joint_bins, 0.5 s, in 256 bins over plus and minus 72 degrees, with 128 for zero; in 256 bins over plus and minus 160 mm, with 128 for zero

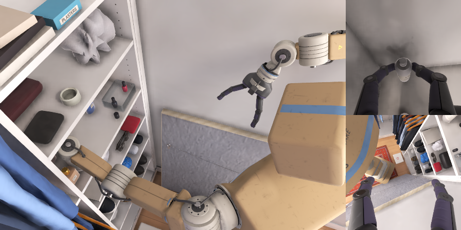R joints 152 19 -108 109 -34 48 -172, 280 -10 1393, 2 43 -90, 92 36 19, 126, tips 0 -74 146, 0 74 147. L joints 62 32 16 49 10 -56 85, 603 733 1267, 64 57 -52, 66 -75 0, 31, tips 0 24 145, 0 -23 146. Torso joints 681. Camera -62 409 2033, 53 -26 -81, -44 -90 0

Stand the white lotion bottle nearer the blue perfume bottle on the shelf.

128 128 128 128 128 128 128 255 128 128 128 128 128 128 120 117 131 144 122 137 127 32 128 128 128 128 128 128 128
